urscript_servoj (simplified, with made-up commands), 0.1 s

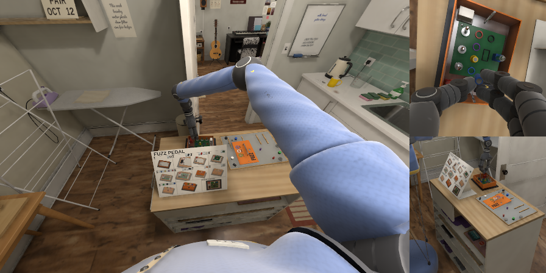R joints 92 4 -123 63 -75 22 -36, 847 -28 114, -22 -15 -96, -97 -4 23, 2, tips 0 -14 176, 15 13 179, -15 8 176. Torso joints 867. Base. Camera 139 -12 862, 68 -9 -73, -13 -99 0
servoj([1.6007, 0.0735, -2.1398, 1.0981, -1.3175, 0.3886, -0.6238])
rq_move(252)
set_thumb([0.000, -0.014, 0.176])
set_index([0.015, 0.013, 0.179])
set_middle([-0.015, 0.008, 0.176])
set_torso([0.867])
set_base([0.000, 0.000, 0.0000])

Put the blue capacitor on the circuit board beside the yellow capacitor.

servoj([1.5953, 0.0728, -2.1395, 1.0986, -1.3088, 0.3783, -0.6203])
rq_move(255)
set_thumb([0.000, -0.009, 0.174])
set_index([0.015, 0.006, 0.177])
